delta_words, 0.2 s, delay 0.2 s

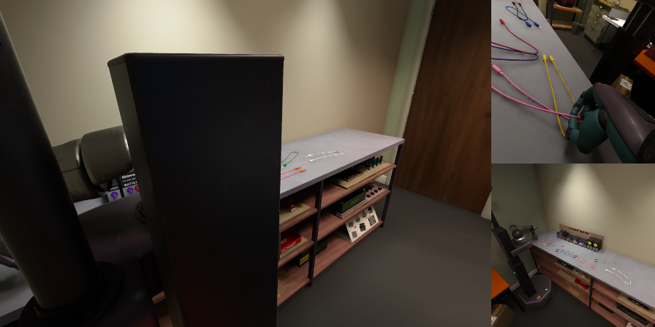R -599 486 498, 5 94 34, 99 0 -14, 0, tips 17 36 107, 19 50 108, 6 44 74, -10 40 66, -21 39 60. Base. Camera 515, -1 38 92, 100 3 0

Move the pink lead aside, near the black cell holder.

R up 5 tipaway 0 open 1t501511494i502489493m500500496r500500495l501501496 B500500500
